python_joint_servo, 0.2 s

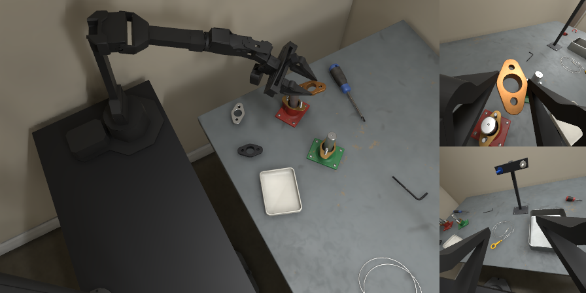R joints -66 -60 134 64 88 109, 262 -477 318, 88 22 -42, 24 -97 -1, 66. L joints 19 8 105 71 26 92, 537 214 197, 60 -65 -47, -76 -65 -7, 41. Camera 140 -240 1086, 11 42 -90, 89 -44 -9
right.servo_j([-1.156, -1.052, 2.344, 1.110, 1.543, 1.903])
right.gripper.move(0.066)
left.servo_j([0.336, 0.136, 1.829, 1.247, 0.452, 1.603])
left.gripper.move(0.041)

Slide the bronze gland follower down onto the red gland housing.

left.servo_j([0.229, 0.188, 1.720, 1.082, 0.745, 1.633])
left.gripper.move(0.037)
